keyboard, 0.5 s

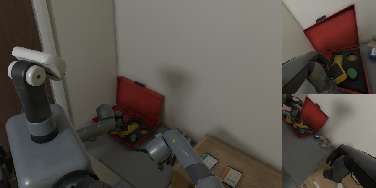R 91 860 733, 1 100 0, 45 -1 89, 20, tips 17 28 124, 25 66 125, 6 65 125, -14 65 121. L -114 963 1079, 18 98 2, -8 3 -100, 51, tips 17 -12 124, 26 -79 124, 6 -79 124, -16 -80 121. Base. Camera 1855, 0 57 82, 100 0 0

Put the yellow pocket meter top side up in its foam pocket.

R> d1 L> d37 w58 q33 x15
